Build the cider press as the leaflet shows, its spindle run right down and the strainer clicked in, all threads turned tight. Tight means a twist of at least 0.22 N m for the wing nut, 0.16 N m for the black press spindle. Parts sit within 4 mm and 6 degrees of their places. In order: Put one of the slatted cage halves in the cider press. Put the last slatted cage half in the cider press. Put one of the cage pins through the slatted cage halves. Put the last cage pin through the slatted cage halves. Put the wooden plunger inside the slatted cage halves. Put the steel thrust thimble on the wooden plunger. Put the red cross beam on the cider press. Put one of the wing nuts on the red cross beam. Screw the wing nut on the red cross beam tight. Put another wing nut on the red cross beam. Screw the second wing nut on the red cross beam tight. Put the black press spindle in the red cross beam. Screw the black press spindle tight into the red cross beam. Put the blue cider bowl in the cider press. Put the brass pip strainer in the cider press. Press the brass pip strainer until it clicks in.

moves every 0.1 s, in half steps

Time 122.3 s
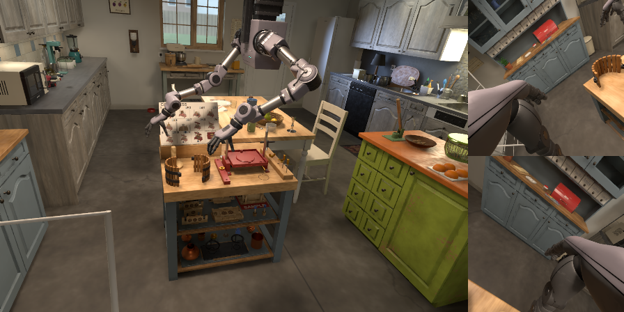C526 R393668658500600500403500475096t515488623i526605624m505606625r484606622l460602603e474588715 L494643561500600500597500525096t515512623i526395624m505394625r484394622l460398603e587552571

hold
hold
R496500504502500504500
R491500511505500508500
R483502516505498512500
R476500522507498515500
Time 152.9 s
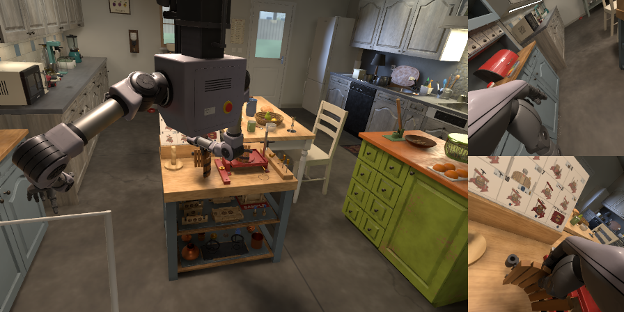C526 R465691657504600503522497597003t515537624i521556625m505554625r489551622l471551610e507643566 L330676482500600500571500430096t515512623i526395624m505394625r484394622l460398603e386585407

R492406527508482475500
R489402537511478467500
R488400543513476463500
R486404545512476459500
R488402545512476455500
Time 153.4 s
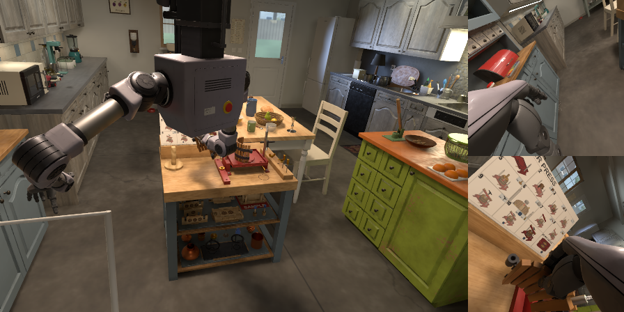C526 R463666668533593517499483598003t515537624i521557625m505554625r489550622l471551610e499642572 L330676482500600500571500430096t515512623i526395624m505394625r484394622l460398603e386585407

R488404545510478453500
R490404545508480451500
R490406543506482451500
R492414539504484453500
R493426533502486460500
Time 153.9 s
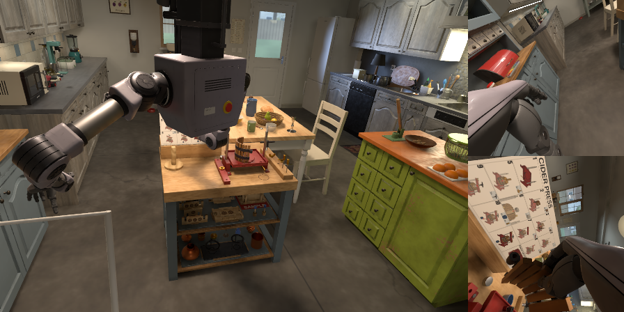C526 R462641679564571530474483595003t515538624i521557626m505554625r489549621l471551610e487638583 L330676482500600500571500430096t515512623i526395624m505394625r484394622l460398603e386585407

R496444524503490470500
R497466514502494482500i497469483m500486492
R501486506499498490500
R500494504
R500498502500500498500
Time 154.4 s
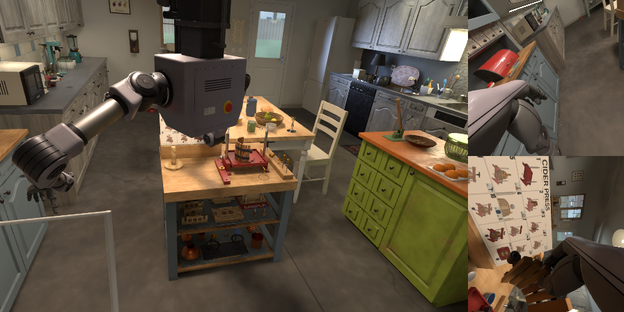C526 R462634682571563533469486594003t516538624i521557626m505554625r489549621l471551610e483636586 L330676482500600500571500430096t515512623i526395624m505394625r484394622l460398603e386585407

hold
hold
B501498496
B503495484
B505490467
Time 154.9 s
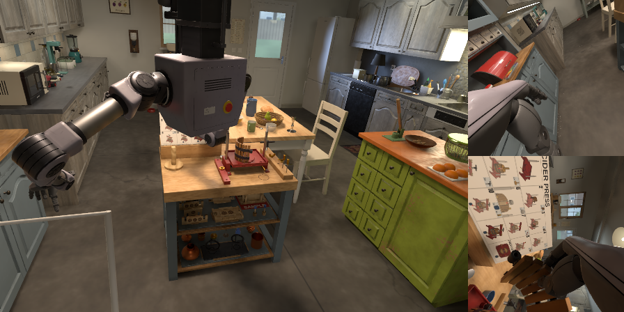C526 R468635683572562531472485595003t516538623i521557626m505554625r489549621l471551610e485636587 L329676487500600500569500428096t515512623i526395624m505394625r484394622l460398603e384585409

B508485451
B510480439
B510478433
Rt507546469i497468481 B510478431
B510480436
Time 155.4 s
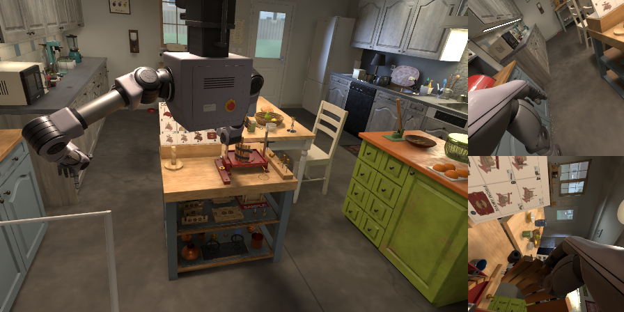C526 R512634691577562514494485599003t516538623i521557626m505554625r489549621l471551610e505636593 L333676532500600500551500414096t515512623i526395624m505394625r484394622l460398603e369585441

B509483445
B507487458
B504492474
hold
hold
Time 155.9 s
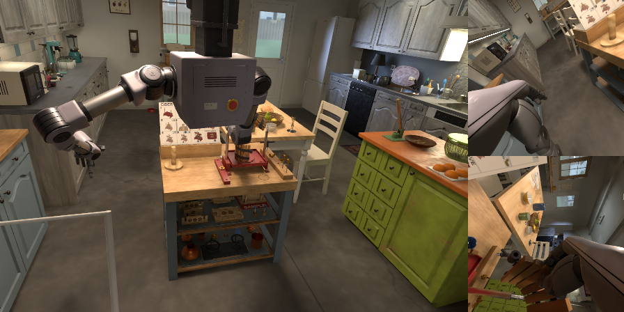C526 R533634691578562506505485599003t516538623i521557626m505554625r489549621l471551610e518636594 L337676552500600500542500409096t515512623i526395624m505394625r484394622l460398603e362585462

hold
hold
hold
hold
R500504504502500504500
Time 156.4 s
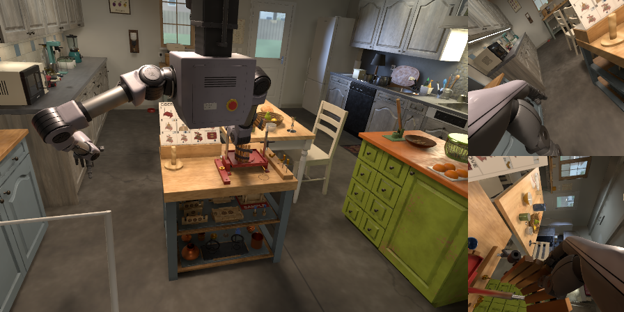C526 R532634691578563506505485599003t516538623i521557626m505554625r489549621l471551610e518636594 L337676551500600500542500409096t515512623i526395624m505394625r484394622l460398603e363585461

R503510512507502511500
R510522523514504525500
R515534535522504538500t506546470m500487493
R522544542527506548500
R528550546529508554500
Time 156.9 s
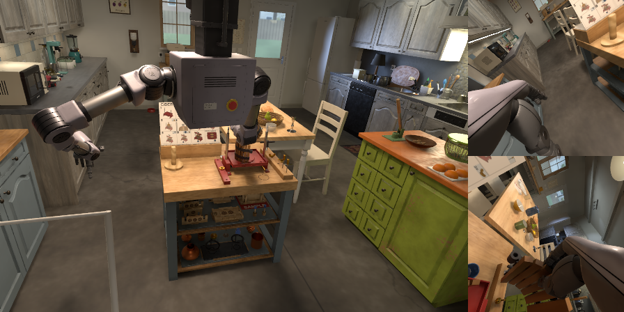C526 R535644700555582516516471594003t516538624i521557625m505554625r489549621l471551610e526636595 L337676551500600500542500409096t515512623i526395624m505394625r484394622l460398603e363585461

R534554545527508558500
R542556542524510560500
R547558534513510557500
R550562523505508552500
R551568505492506541500
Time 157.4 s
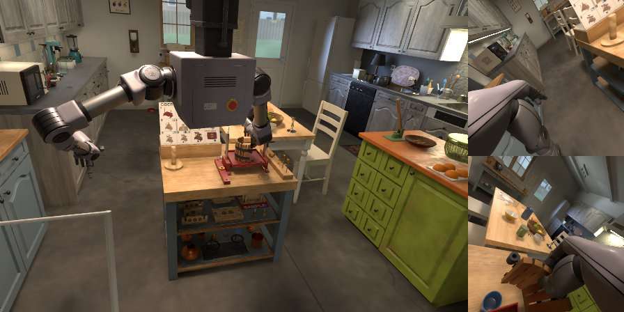C526 R545661709511596525540472588003t515537624i521557625m505554625r489549621l471551610e546633596 L337676552500600500542500409096t515512623i526395624m505394625r484394622l460398603e363585461

R547572490480504528500
R532564477473504517500
R520552472473504509500
R510534475478504502500
R506520481486504499500
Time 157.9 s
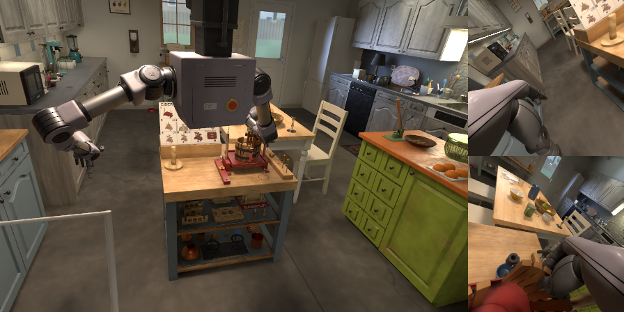C526 R551675702501600505545495589003t515537624i521556625m505554625r489550621l471551610e553631596 L337676551500600500542500409096t515512623i526395624m505394625r484394622l460398603e363585461

R503514488490502501500
R503510492492502501500
R502504496
R500500498496500500500
hold
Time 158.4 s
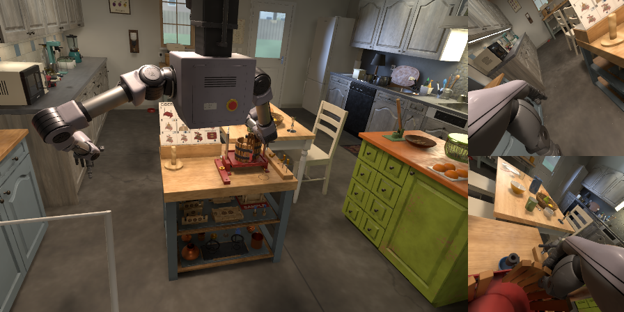C526 R552678700500600500546500589003t515537624i521556625m505554625r489550621l471551610e552631596 L337676551500600500542500409096t515512623i526395624m505394625r484394622l460398603e363585461

hold
hold
hold
R500500500498500500500
R498502500496500498500
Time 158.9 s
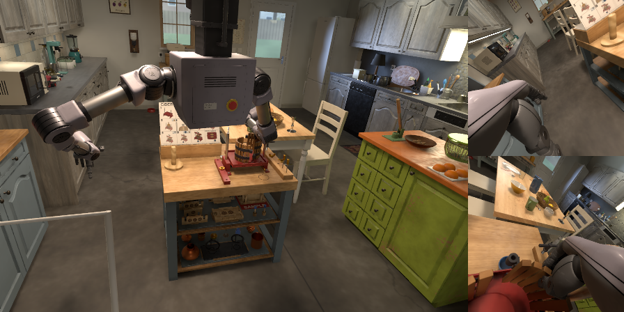C526 R552678700500600500546500589003t515537624i521556625m505554625r489550621l471551610e552631597 L337676551500600500542500409096t515512623i526395624m505394625r484394622l460398603e363585461

R494508501492500497500
R488510501490500497500
R484510499490498497500
R480508496
R479508494496500498500
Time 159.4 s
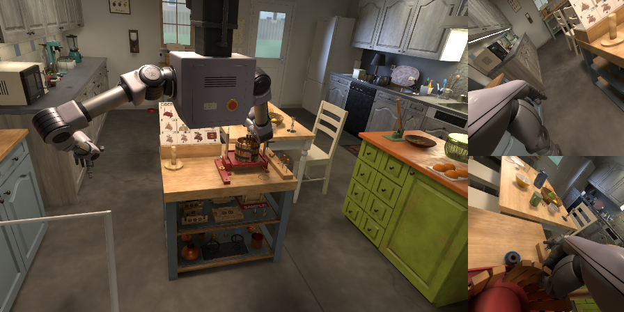C526 R548681699503600493545505589003t515537624i521556625m505554625r489550621l471551610e547631599 L337676552500600500542500409096t515512623i526395624m505394625r484394622l460398603e363585461

R480506496
R484508497
R492510499
R498512498
R498510500
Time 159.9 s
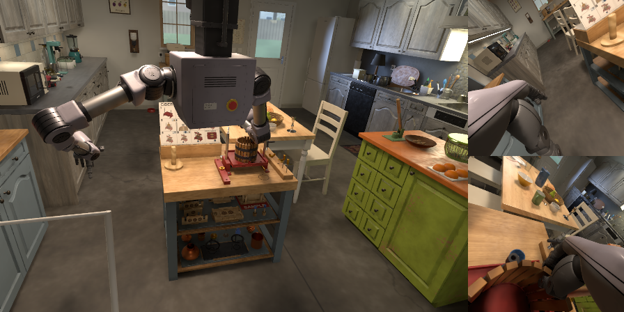C526 R545684698503600493545505589003t515537624i521556625m505554625r489550621l471551610e544632599 L337676551500600500542500409096t515512623i526395624m505394625r484394622l460398603e363585461

Rt508546470
hold
hold
hold
R500500500
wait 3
R500500502500500500500t504526489i499483493m500493497r500496498
R500502502t500499500i500499500m500499500r500499500
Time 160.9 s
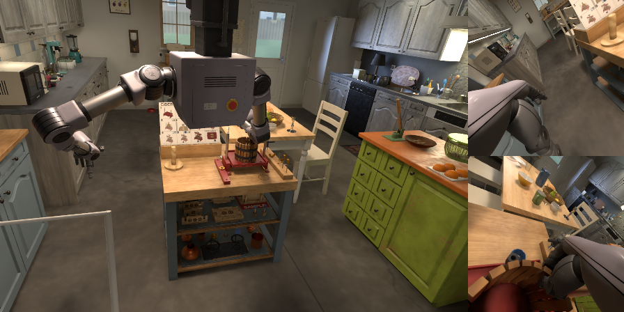C526 R545685698503600493545505589003t515537624i521556625m505554625r489550621l471551610e544633598 L337676551500600500542500409096t515512623i526395624m505394625r484394622l460398603e363585461

R500502500i500501500m500501500r500501500l500501500
hold
Rt500501499i500501500m500502500r500502500l500502500
Ri500501500r500502500l500502500
Rt500497500i500505500m500505500r500505500l499505500
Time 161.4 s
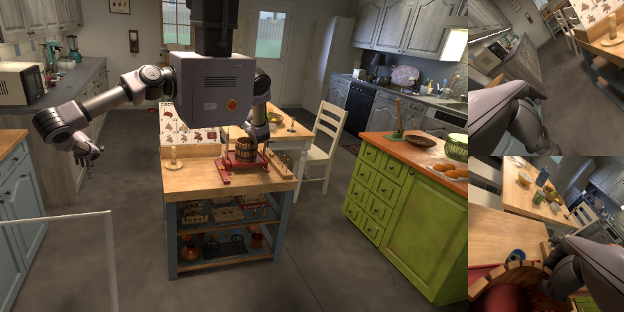C526 R545685698503600493545505589009t515533624i521559625m505556626r489552621l471553610e543633598 L337676552500600500542500409096t515512623i526395624m505394625r484394622l460398603e363585461

Rt500493500i501510500m500509500r499512500l498512500
Rt500491500i501511500m500511500r499510500l497514500
Rt500493500m500509500r499513500l498511500
Ri500502500l499507500
hold
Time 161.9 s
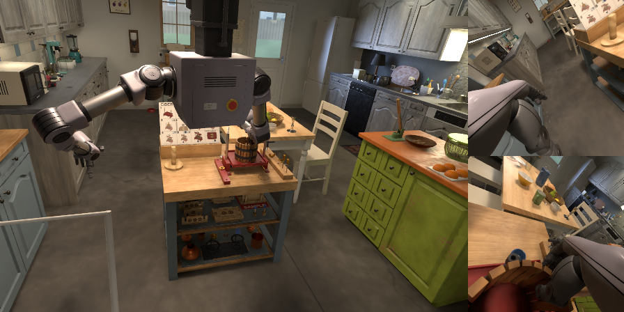C526 R545685698503600493545505589030t515524624i523570625m505569625r487569621l467570610e543633598 L337676552500600500542500409096t515512623i526395624m505394625r484394622l460398603e363585461

R500496500
R500490500
R500478500
R500466500
R500460500
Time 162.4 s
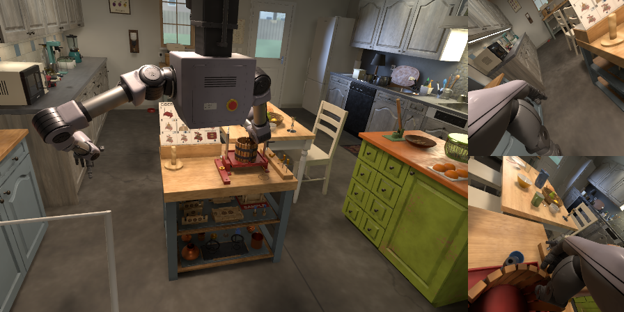C526 R545679698503600493545505589031t515524624i522569625m505569625r487570621l467570610e545632599 L337676552500600500542500409096t515512623i526395624m505394625r484394622l460398603e363585461

R500460500
R500470500
R500484502
R500494500
R500498500
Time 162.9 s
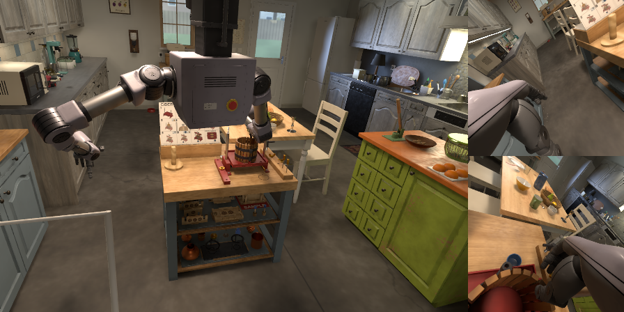C526 R545674698503600493545505589031t515524624i522569625m505569625r487570621l467570610e546632599 L337676552500600500542500409096t515512623i526395624m505394625r484394622l460398603e363585461

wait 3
Rt500499501i500503501m500501500
Rt500490502i501513502m500508501r501493497l501497499
Rt500477502i502526501m500521502r502476481l504482493
Rt500470499i503527499m500530501r502472464l506468474
Rt501475497i502522497m500527499r501481453l505473458
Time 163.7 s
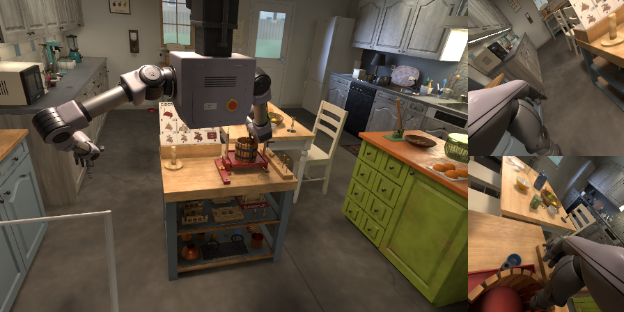C526 R545674699503600493545505589076t515502626i525595627m505590628r489545600l471549599e546632599 L337676552500600500542500409096t515512623i526395624m505394625r484394622l460398603e363585461

Rm500516498r500494467l502488465
Rt500494498r500500484l500499481
Rm500502499r500501495l500500493
Rl500500496
Rl500501497
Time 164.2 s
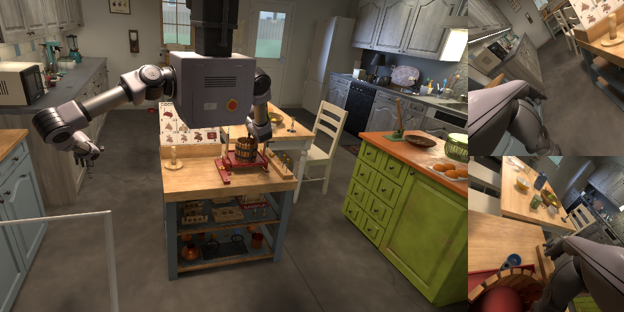C526 R545674698503600493545505589096t515488623i526604625m505606625r489540566l473537561e546632599 L337676552500600500542500409096t515512623i526395624m505394625r484394622l460398603e363585461

hold
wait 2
R504492500502498498500t500507502i500498501m500498500
R512480499504498496500t500511502i500495501m500495500
R526462498505496491500t500513501i499492500m500492500
R542446496507494485500t500512500i499491500m500490500
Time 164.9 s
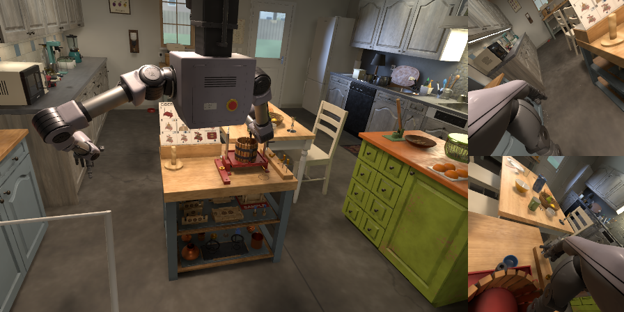C526 R548670698506600495544502590086t515498625i525598626m505601625r489540566l473537560e549631598 L337676552500600500542500409096t515512623i526395624m505394625r484394622l460398603e363585461

R559438490506496481500t500510500i499491500m500490500
R571444481504498482500t500510500i499490500m500489500
R580462471503504484500t500510500i499490500m500489500
R585484462503510486500t500511500i499491500m500489500
R586506456501516492500t500511500i499491500m500490500
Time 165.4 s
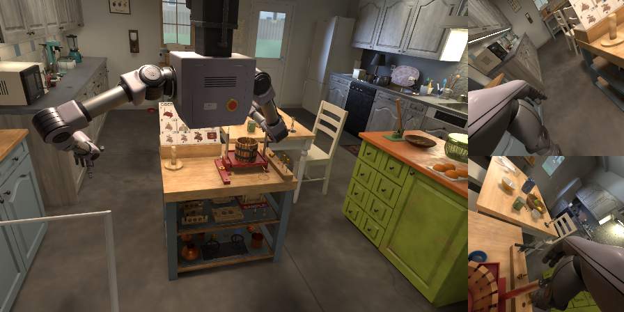C526 R567658693522598499544491589053t515515625i524582626m505584625r489540566l473537560e568626593 L337676552500600500542500409096t515512623i526395624m505394625r484394622l460398603e362585461

R586524450502520498500i499490500m500490500
R579538444502524502500t500502500i500495500m500495500
R573550441503526506500t500501500i500495500m500495500
R565556438503528512500t500503499i500496499m500498499l500500499
R560558436505530514500t501514497i499491498m500493498r500500498l500500498
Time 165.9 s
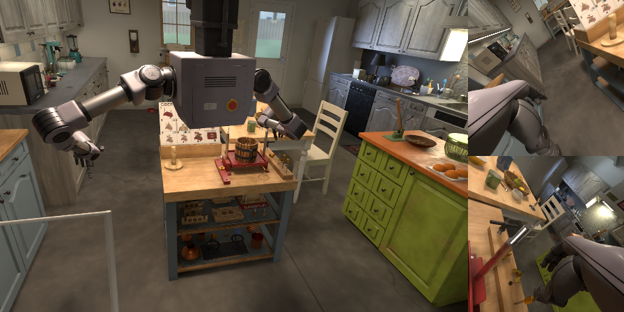C526 R587669678518598497563491577035t515522624i523572626m505573625r489540566l473538560e587616581 L337676552500600500542500409096t515512623i526395624m505394625r484394622l460398603e362585461

R558558434505532516500t499500500i500499500m500499500r500500499l500500499
R556560433505532516500t500496501i500502501m500500501r500500501l500500501
R551552439505530516500r500500501l500500501
R541542448503528514500i500502500
R529530461503522510500t500499500
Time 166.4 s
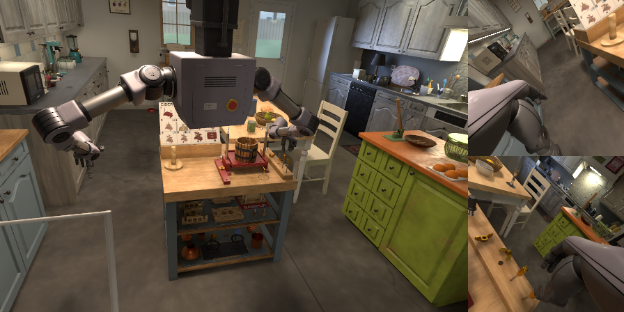C526 R600683661504600499582498557034t515523624i523571626m505572625r489540566l473537560e597607572 L337676551500600500542500409096t515512623i526395624m505394625r484394622l460398603e362585461

R518520474503514508500
R511512487
R505506493500504502500
R502502496
hold
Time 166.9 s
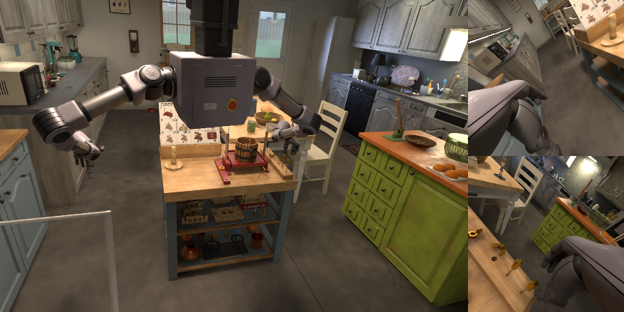C526 R603686658500600500586500550034t515522624i523572625m505572625r489540566l473537560e599605571 L337676552500600500542500409096t515512623i526395624m505394625r484394622l460398603e363585461

hold
hold
hold
R500504500
R500510500
R500522498
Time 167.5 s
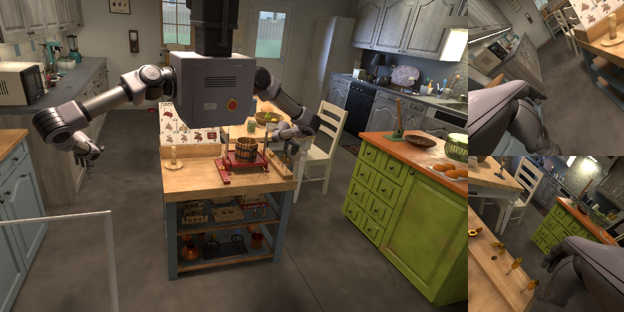C526 R603687657500600500586500550034t515522624i523572625m505572625r489540566l473537560e598606570 L337676552500600500542500409096t515512623i526395624m505394625r484394622l460398603e363585461

R500532496
R498538496
R498534498
R500524500
R500514500
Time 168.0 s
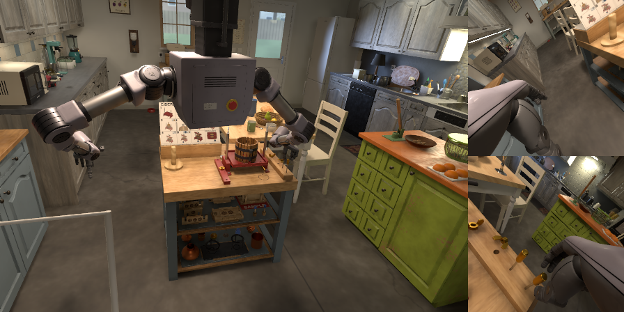C526 R603695657500600500586500551034t515522624i523572625m505572625r489540566l473537560e592615568 L337676552500600500542500409096t515512623i526395624m505394625r484394622l460398603e363585461

R500508500
hold
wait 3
Rt500504500i500496500m500497500
Rt500505500i500495500m500495500
Rt500505500i499495500m500495500
